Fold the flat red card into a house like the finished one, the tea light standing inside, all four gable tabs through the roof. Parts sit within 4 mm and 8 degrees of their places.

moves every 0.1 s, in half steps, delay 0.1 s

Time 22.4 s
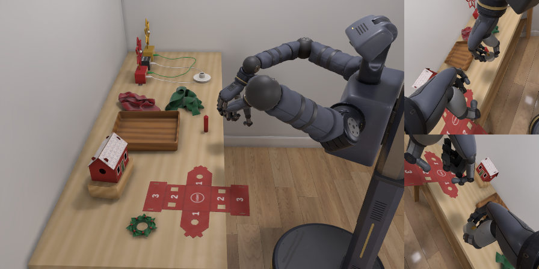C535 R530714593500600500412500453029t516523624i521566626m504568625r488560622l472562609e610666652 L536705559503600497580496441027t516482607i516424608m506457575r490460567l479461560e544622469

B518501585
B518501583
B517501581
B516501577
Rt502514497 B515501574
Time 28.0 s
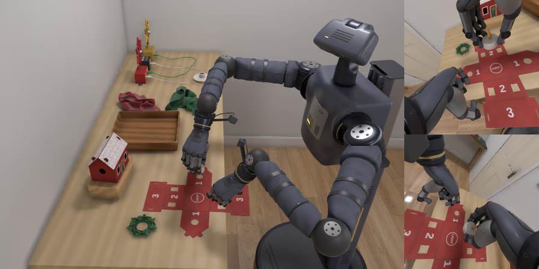C535 R499714504500600500464500407029t515523624i521566626m504568625r488560622l472562609e525666605 L521732486509597523597487520027t516482607i516424608m506457575r490460567l479461560e581690409

L501504532481518507500e458478525
L498502525482516505500e463480524
L499502521485512505500e469480518
L499500513488510504500e478486517
L499500509492508502500e485490512
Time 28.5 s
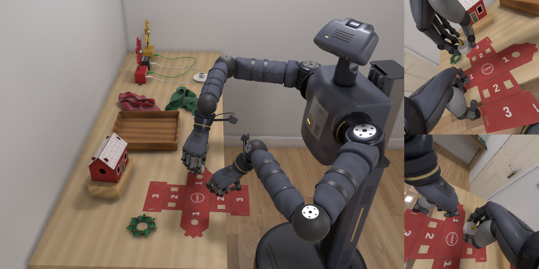C535 R499714504500600500464500407029t515523624i521566626m504568625r488560622l472562609e525666605 L520734493505600505600494506027t516482607i516424608m506457575r490460567l479461560e570684416

L498500506494504501500e490490505
L501500503
hold
hold
hold
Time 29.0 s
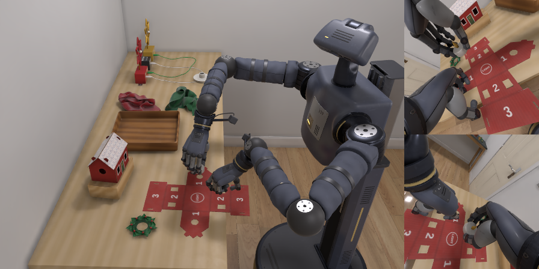C535 R499714504500600500464500407029t515523624i521566626m504568625r488560622l472562609e525666605 L520734495504600500600496503027t516482607i516424608m506457575r490460567l479461560e568682417

hold
hold
L502500501
hold
L501500503
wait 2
R499506502 L501504503
R497542505500502500500 L500530526
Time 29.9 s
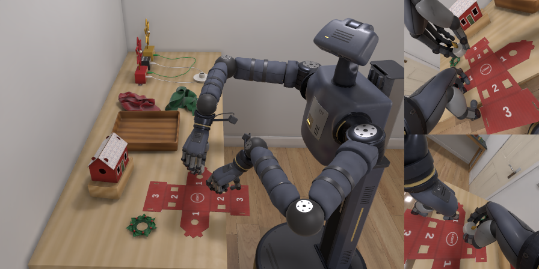C535 R499714504500600500464500407029t515523624i521566626m504568625r488560622l472562609e525666605 L520734495504600500600496503027t516482607i516424608m506457575r490460567l479461560e567683418

R494580510500504500500 L498558548
R490600515t501515497 L496574554
R490602515500504500500e505548508 L496574547
R494602513e505546503 L502548527
R496594510499504502500e506546502
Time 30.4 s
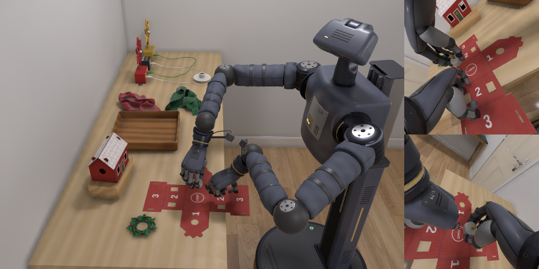C535 R497737507500600500461501408029t515523624i521566626m504568625r488560622l472562609e525676606 L520750506505600500600495503027t516482607i516424608m506457575r490460567l479461560e562692427

R497558505
R498520503
hold
hold
hold
hold
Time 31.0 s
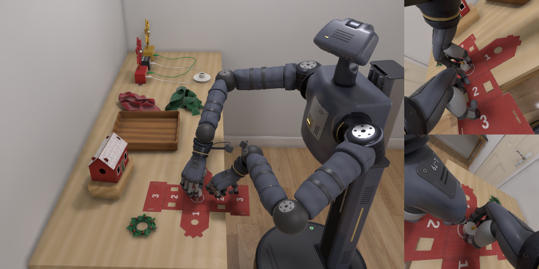C535 R497747508500600500460500408029t515523624i521566626m504568625r488560622l472562609e526683606 L520750506504600500600496503027t516482607i516424608m506457575r490460567l479461560e561693428

R500498500
R500496500
hold
L500500500
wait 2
R500512496 L500514500
R501522491 L500526500
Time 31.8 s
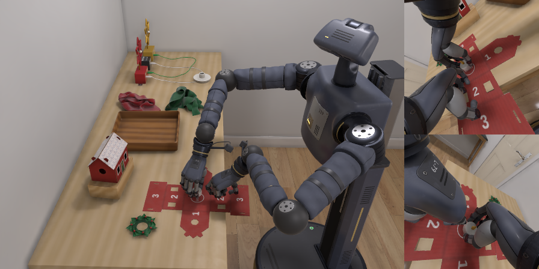C535 R497746508500600500460500408029t515523624i521566626m504568625r488560622l472562609e526682606 L520750506504600500600496503027t516482607i516424608m506457575r490460567l479461560e561693428

R502524494 L500526500
R502516497t501511498i500494499m500495499 L500518500
Rt500504500i500498500m500498500 L500514500
R500498500t500499500i500501500m500501500r500501500l500501500 L500512500e500500500
R500488500t500498500i500502500m500502500r500502500l500503500 L501514498
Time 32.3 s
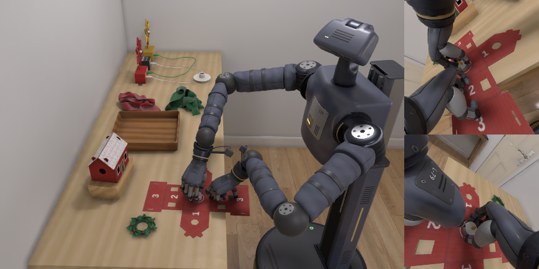C535 R497751507500600500460500409030t515522625i521566626m504568625r488560622l472562609e526685605 L520755506504600500600496503027t516482607i516424607m506457575r490460567l479461560e562696428

R500472500t500501500i500499500m500499500r500501500l500501500 L501518498
R500452500t500500499i500501500m500500499r500501500l500501500 L503516499i499498502
R500442500t500495500i500507500m500505500r500507500l500507500
R497460501t500486499i500517499m500513499r500521500l499519500 Li499497503
R497486501t500485500i500517499m500517500l500520500 Lt501501500
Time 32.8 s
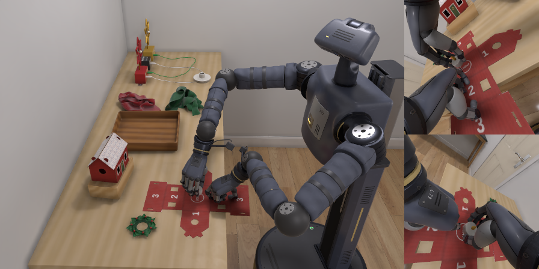C535 R497741507499600500460499408035t515520624i521570626m504570625r488563622l472566609e526681606 L520756506503600500600497503026t516482606i517425606m506457575r490460567l479461560e562696428

Rt500491500m500512500r500513500l501513500 Li499496503
Rr500508500l502505500
Rl501502500 Li499496504
Rt500501500l500503499 Li499495504
R497504501
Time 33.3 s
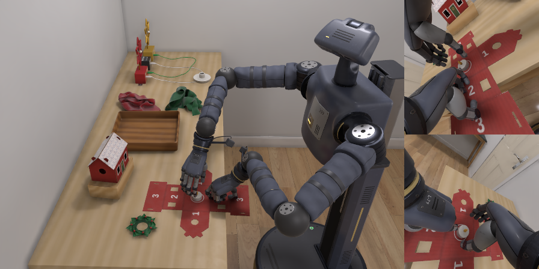C535 R497740507500600500460500408065t515506624i521586625m503587625r488586622l473586610e526680606 L520756506503600500600497503026t516482606i517425606m506457575r490460567l479461560e562696428

Li498494505
Rl500501500
hold
Li499493505
Li498493505
Rt500499500i500501500m501499500
Rt500495501i498506501m500489498r500494499l500498500 Li499492505
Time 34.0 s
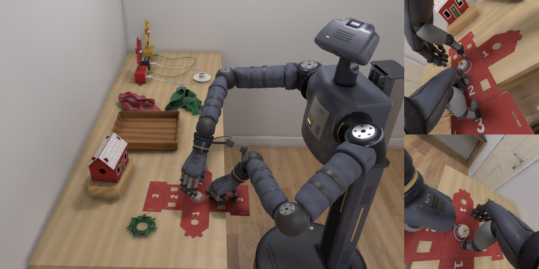C535 R497740507500600500460500408065t515507624i521586625m503587625r488587622l472589609e526680606 L520756506502600500600498503027t516483606i516425607m506457575r490460567l479461560e562696428

R496502500t500489500i496513500m501466480r500475490l502481501 Li498492505
Rt500485499i495516499m502461461r502457467l506457488
Rt500486498i496512498m502473459r503463452l506454466 Li498491505
Rr502482459l503474454
Rm500497490r501496481l500493467
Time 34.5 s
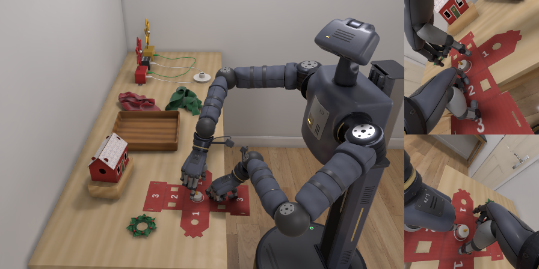C535 R497740507500600500460500408069t515491624i516604624m506546588r489543589l478545595e526680606 L520756506502600501600498503027t516483606i516425607m506457575r490460567l479461560e562696428

Rm500499494l500501487 Li498491505
Rm500500495r500500496l501500495 Li498490505
R495502492501500498500t500508502i500492502r500501496l501501496
R491504477501502498500t500512502i500489502
R485504467503506499500t500512501i500488501e491492461
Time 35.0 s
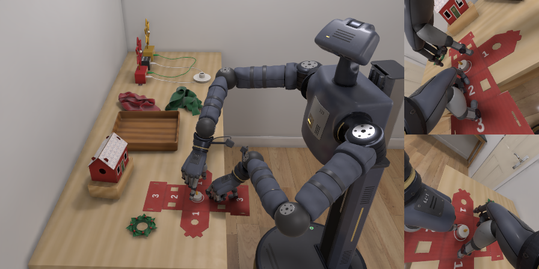C535 R497740506500600500460500408069t515489623i515603624m506543574r490540567l479539561e525680605 L520756506502600500600498503027t516483606i516425607m506457575r490460567l479461560e562696428

R483506463503506499500t500510498i500489494 Li498490505
R483504463501506498500t500509493i500490490
R485506464502506497500t500511486i501488483 Li498489505
R485506464t501511484i501491487
R485506464503504499500t500505491i500497493
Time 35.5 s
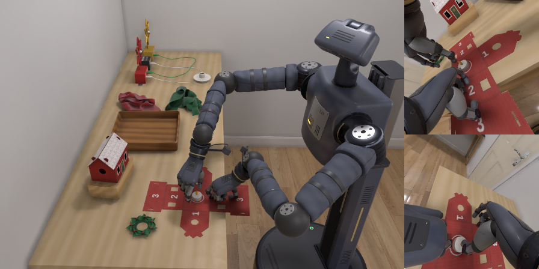C535 R494741497501600502455502411038t515509618i516582615m506543574r490540566l479539559e524680594 L520756506502600501600498503027t516483606i516424607m506457575r490460567l479461560e562697428

R483506463503506499500i499501500 Li498489504
R483506463503506499500t500504498i500497499m500500499r500500499
R485506464501506498500t500503498i500498500m501500500r499500500
R484506466501506498500t500503499i500498499r500500499 Li498489504
R484508469t500500499m500500501r500500501
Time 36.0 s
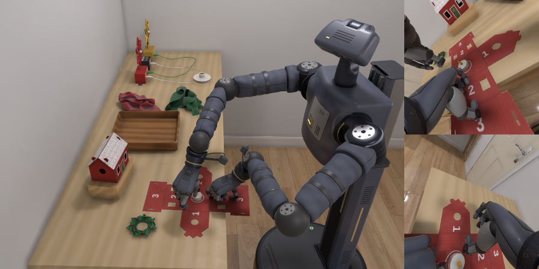C535 R490742487503600504451505413027t516517607i516576608m506543574r490540565l479539559e524681582 L520756506502600501600498503028t516483606i516424607m506457575r490460567l479461560e562697428

R484512469502504501500
R486512470503506499500i500501500
R485512467501506498500
R486514470501504498500
R487518473501504498500e515520462
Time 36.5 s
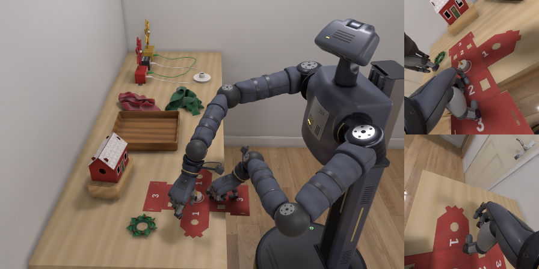C535 R487744479504600506447507415027t516517606i516576607m506543575r490540566l479539559e526682571 L520756506502600501600498502028t516483606i516424607m506457575r490460567l479461560e562697428

R488524478e514522464
R492532483502502501500e514520471
R493528488
R496516495
hold
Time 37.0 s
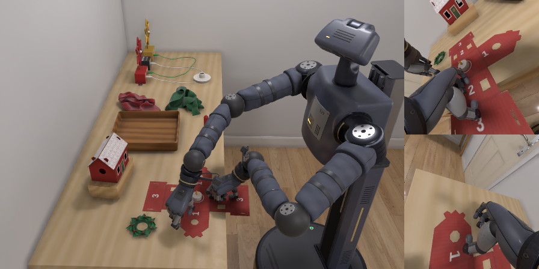C535 R486750474504600507445508417028t516517606i516577607m506543575r490540566l479539559e530687562 L520756506502600501600498502028t516483606i516424607m506457575r490460567l479461560e562696428

L498518499499500494500
hold
Li498489505
hold
R493504500
hold
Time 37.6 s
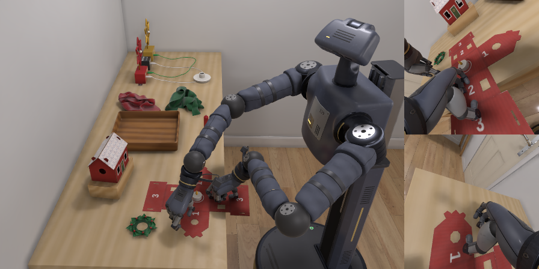C535 R485750474504600507445508417028t516517606i516577607m506543575r490540566l479539559e530687562 L520756506502600501600498502028t516483606i516424607m506457575r490460567l479461560e562696428

hold
hold
R499516502
R498530503
R498532503
